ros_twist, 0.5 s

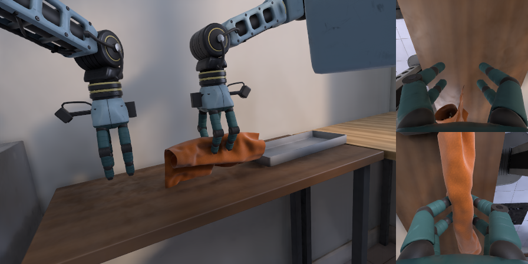R 393 41 89, 0 0 -100, -99 15 0, 15, tips 19 -17 131, 19 15 130, -19 15 130, -19 -17 131. L 448 252 86, 0 0 -100, 98 -19 0, 59, tips 19 38 131, 19 -38 131, -19 -38 132, -19 38 132. Base. Camera -17 326 216, 85 -49 -18, -51 -85 -11

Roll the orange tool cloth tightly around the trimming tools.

right_twist: {linear: {x: -0.036, y: -0.141, z: 0.003}, angular: {x: 0.01, y: 0.01, z: 0.04}}
right_gripper: {position: 0.000}
right_thumb: {thumb_x: 0.000, thumb_y: 0.000, thumb_z: 0.000}
right_index: {index_x: 0.000, index_y: 0.000, index_z: 0.000}
right_middle: {middle_x: 0.000, middle_y: 0.000, middle_z: 0.000}
right_ring: {ring_x: 0.000, ring_y: 0.000, ring_z: 0.000}
left_twist: {linear: {x: 0.000, y: 0.000, z: 0.000}, angular: {x: 0.00, y: 0.00, z: 0.00}}
left_gripper: {position: 0.059}
left_thumb: {thumb_x: 0.000, thumb_y: 0.000, thumb_z: 0.000}
left_index: {index_x: 0.000, index_y: 0.000, index_z: 0.000}
left_middle: {middle_x: 0.000, middle_y: 0.000, middle_z: 0.000}
left_ring: {ring_x: 0.000, ring_y: 0.000, ring_z: 0.000}
cmd_vel: {linear: {x: 0.000, y: 0.000}, angular: {z: 0.000}}
